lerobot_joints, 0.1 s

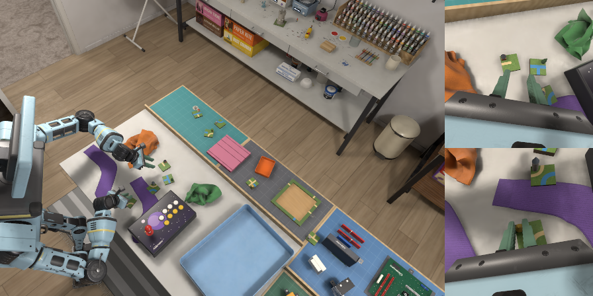R joints 67 22 -76 112 -157 67 40, 452 43 27, 48 45 -76, 69 -72 1, 15. L joints 83 38 -72 104 -149 75 65, 609 176 101, 65 -1 -76, -1 -100 0, 36. Torso joints 441. Base. Camera 664 -793 1624, 19 53 -83, 96 -26 5
{"right_j1.pos": 66.8, "right_j2.pos": 21.8, "right_j3.pos": -75.5, "right_j4.pos": 111.7, "right_j5.pos": -156.7, "right_j6.pos": 67.3, "right_j7.pos": 39.7, "right_grip.pos": 13, "left_j1.pos": 83.2, "left_j2.pos": 37.9, "left_j3.pos": -72.1, "left_j4.pos": 103.9, "left_j5.pos": -148.7, "left_j6.pos": 75.0, "left_j7.pos": 64.8, "left_grip.pos": 32, "t1.pos": 441.3, "forward.pos": 0.0, "left.pos": 0.0, "turn_left.pos": 0.0}

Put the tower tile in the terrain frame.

{"right_j1.pos": 67.3, "right_j2.pos": 21.8, "right_j3.pos": -75.1, "right_j4.pos": 112.6, "right_j5.pos": -156.0, "right_j6.pos": 68.4, "right_j7.pos": 39.8, "right_grip.pos": 0, "left_j1.pos": 83.0, "left_j2.pos": 38.5, "left_j3.pos": -72.4, "left_j4.pos": 104.2, "left_j5.pos": -147.8, "left_j6.pos": 72.4, "left_j7.pos": 62.1, "left_grip.pos": 32, "t1.pos": 441.3, "forward.pos": 0.0, "left.pos": -0.1, "turn_left.pos": 0.0}
